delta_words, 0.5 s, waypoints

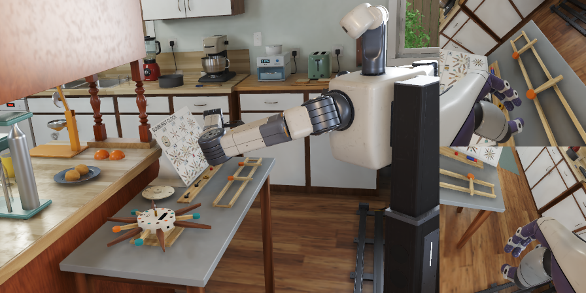R 403 577 2018, 0 100 0, -61 0 80, 17, tips 15 31 124, 24 63 126, 6 64 125, -10 40 66, -21 39 60. L -30 647 1892, -5 100 1, -21 0 -98, 17, tips 14 -31 124, 24 -63 126, 7 -63 125, -10 -41 66, -22 -39 59. Base. Camera 1593, -2 30 95, 100 8 0

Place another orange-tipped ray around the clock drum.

R tipaway 0 close 1t499501500m500499500r500500500l500500500 L right 60 down 64 away 66 tipnear 1 cw 4 tipright 3 close 1t499500500i500500500m500500500r500500500l500500499 B500500500
